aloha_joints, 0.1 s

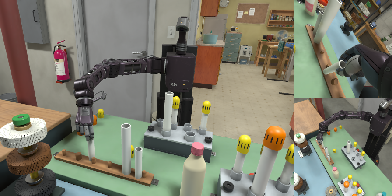R joints 98 50 -106 48 116 -52 -27, 636 -385 1019, 0 0 -100, 95 31 0, 22, tips 13 19 105, 20 53 106, 5 53 106, -8 34 55, -18 33 50. Torso joints 679. Base. Camera 1281 -122 1451, -93 -6 -37, -8 100 3
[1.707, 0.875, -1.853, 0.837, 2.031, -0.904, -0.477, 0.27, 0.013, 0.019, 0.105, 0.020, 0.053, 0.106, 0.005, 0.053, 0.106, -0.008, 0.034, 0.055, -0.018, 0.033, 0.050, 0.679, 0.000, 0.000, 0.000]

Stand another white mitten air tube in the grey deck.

[1.737, 0.878, -1.851, 0.843, 2.018, -0.932, -0.462, 0.06, 0.014, 0.038, 0.099, 0.019, 0.047, 0.103, 0.005, 0.047, 0.102, -0.008, 0.034, 0.053, -0.018, 0.033, 0.048, 0.679, 0.000, 0.000, 0.000]
